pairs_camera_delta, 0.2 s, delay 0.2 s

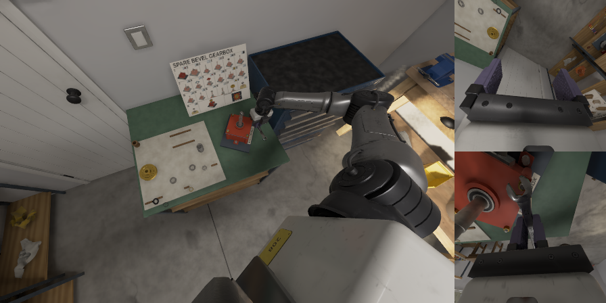R 155 -146 783, -4 41 91, 93 -31 18, 13. L -510 170 141, 0 37 93, -71 66 -26, 94. Base. Head -45 68. Camera 1627, 0 -37 -93

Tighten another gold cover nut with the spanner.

R: position x=+26 y=-21 z=+0 rotation rx=-3.7 ry=-16.2 rz=-25.0 grip=-5 | L: position x=+0 y=+0 z=+0 | base forward=+0 left=+0 turn_left=+0.0
